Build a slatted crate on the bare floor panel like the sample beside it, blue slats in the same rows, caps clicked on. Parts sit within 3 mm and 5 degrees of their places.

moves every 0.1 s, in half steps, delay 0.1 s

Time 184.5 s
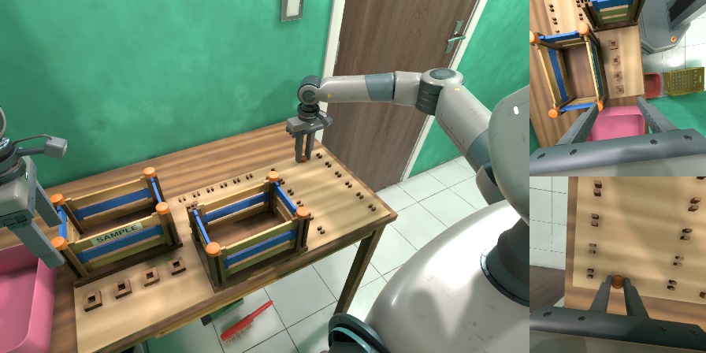C543 R536675462500600500412501453027e615593434 L405621333500600500547500412090e410573250

R457462445
R436452423
R422448404
R411444392
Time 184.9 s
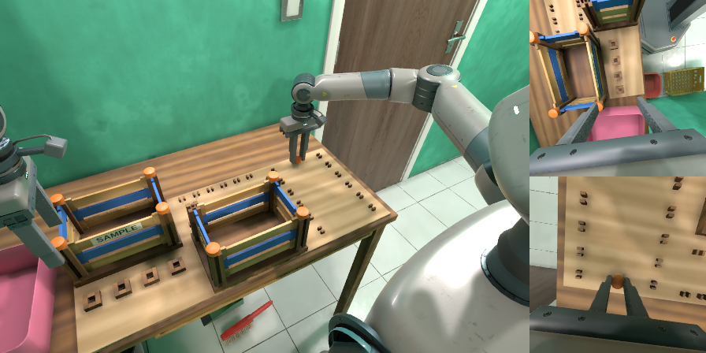C543 R528669454500600500412500453027e612591434 L405621333500600500547500412090e410573250

R408444386
R407444385
R408444383
R407444382499500501500
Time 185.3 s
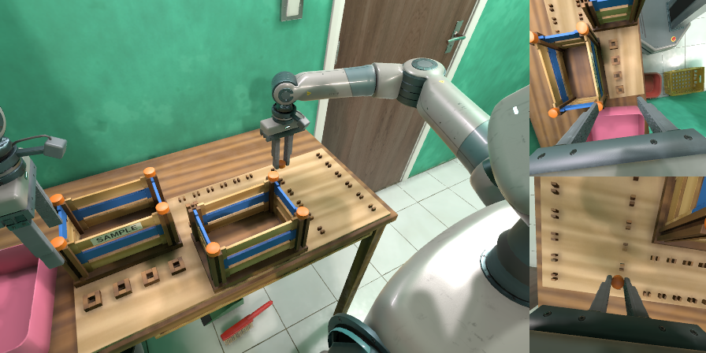C543 R513661437501600501412501453027e599586433 L405621333500600500547500412090e410573250

R405444383e398466469
R407446385e395464463
R407444385
R407444385
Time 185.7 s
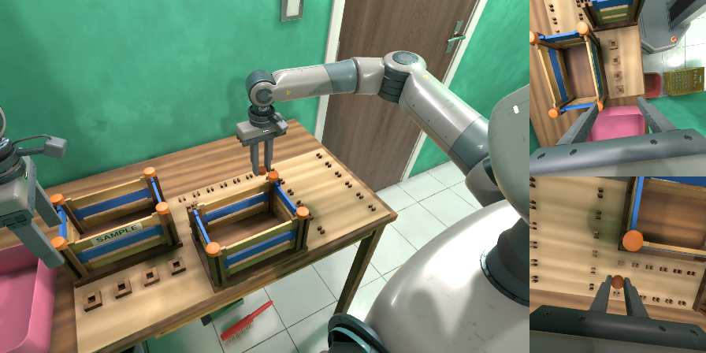C543 R498652419500600500412500453027e584581429 L405621333500600500547500412090e410573250

R408444383
R407444385
R407444385
R405444383
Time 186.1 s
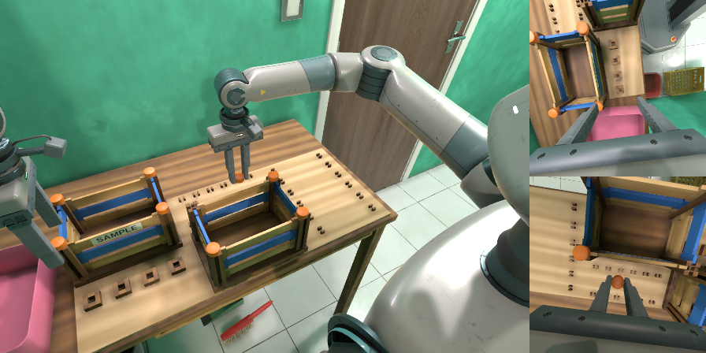C543 R482644402500600500412500453027e568575421 L405622333500600500547500412090e410573250

R407448385
R410456385
R418468396
R431484411
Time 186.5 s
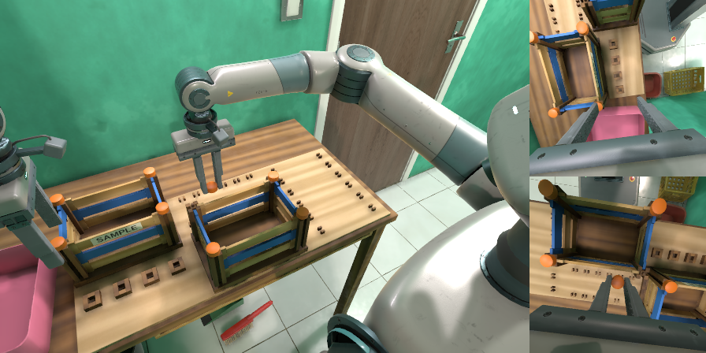C543 R467637384501600500412501453027e551571410 L405621333500600500547500412090e410573250

R452498436
R472504461
R488506481
hold
